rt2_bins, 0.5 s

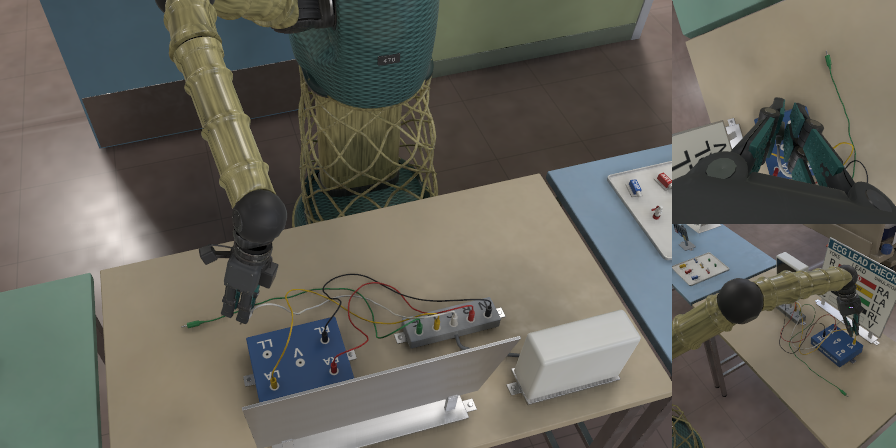R 897 -474 213, 7 -29 -95, -86 47 -21, 11. Camera 1608 -418 1275, -63 12 -77, 21 98 -3

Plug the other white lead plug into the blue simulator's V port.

0 152 184 118 217 110 81 254
